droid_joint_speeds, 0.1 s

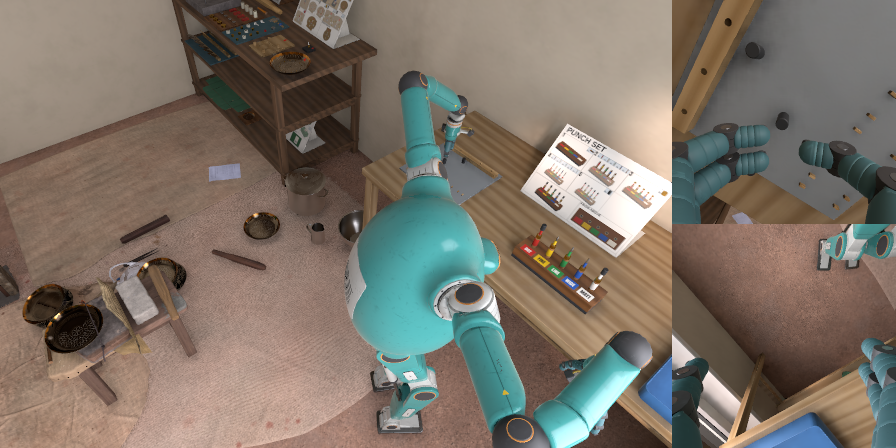R joints 121 120 -97 131 -71 93 124, 277 -402 238, 0 0 -100, 0 100 0, 126, tips 0 -75 146, 12 74 147, -12 74 147. L joints 48 120 -81 92 -61 50 -136, 249 676 77, 3 6 -100, -41 -91 -7, 22, tips 0 20 129, 12 -19 131, -12 -19 131. Torso joints 472. Base. Camera -325 -768 1306, 5 66 -75, 100 -8 0

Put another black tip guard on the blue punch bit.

[0.00, 0.00, 0.00, 0.00, 0.00, 0.00, 0.00, 0.00, 0.000, 0.000, 0.000, 0.000, 0.000, 0.000, 0.000, 0.000, 0.000, -0.05, -0.08, -0.05, -0.01, -0.02, -0.12, 0.02, 0.83, 0.000, 0.000, 0.000, 0.000, 0.000, 0.000, 0.000, 0.000, 0.000, 0.000, 0.000, 0.000, 0.00]
